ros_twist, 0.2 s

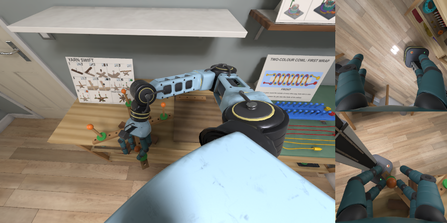R 278 -40 217, -27 51 -81, 88 47 0, 36, tips 19 -26 131, 19 26 131, -19 19 133, -19 -18 133. L 430 517 343, 0 0 -100, 0 -100 0, 112, tips 19 66 131, 19 -66 131, -19 -66 131, -19 66 131. Base. Head -42 55. Camera 107 -47 640, 43 -39 -82, -67 -75 0

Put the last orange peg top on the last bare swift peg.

right_twist: {linear: {x: 0.000, y: 0.000, z: 0.000}, angular: {x: 0.00, y: 0.00, z: 0.00}}
right_gripper: {position: 0.042}
right_thumb: {thumb_x: 0.000, thumb_y: -0.020, thumb_z: 0.000}
right_index: {index_x: 0.000, index_y: 0.020, index_z: 0.000}
right_middle: {middle_x: 0.000, middle_y: 0.027, middle_z: 0.005}
right_ring: {ring_x: 0.000, ring_y: -0.031, ring_z: 0.006}
left_twist: {linear: {x: 0.000, y: 0.000, z: 0.000}, angular: {x: 0.00, y: 0.00, z: 0.00}}
left_gripper: {position: 0.112}
left_thumb: {thumb_x: 0.000, thumb_y: 0.000, thumb_z: 0.000}
left_index: {index_x: 0.000, index_y: 0.000, index_z: 0.000}
left_middle: {middle_x: 0.000, middle_y: 0.000, middle_z: 0.000}
left_ring: {ring_x: 0.000, ring_y: 0.000, ring_z: 0.000}
cmd_vel: {linear: {x: 0.000, y: 0.000}, angular: {z: 0.00}}
head: {pan: 0.00, tilt: 0.00}
